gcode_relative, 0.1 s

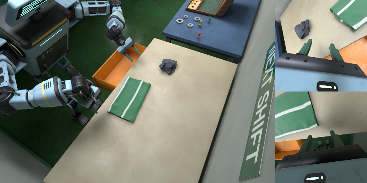R 606 -179 928, 13 13 -98, 3 -99 -13, 60. L 585 253 919, 72 1 -69, -53 -63 -57, 60. Base. Camera 1056 -452 1730, -32 47 -82, 86 50 -5

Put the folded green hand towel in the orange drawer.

T1 G91 G1 X11.6 Y3.4 Z-2.5 A0.1 B-0.1 C0.7 S60.4
T2 G91 G1 X10.6 Y-11.4 Z-0.6 A-3.7 B5.1 C4.3 S59.9
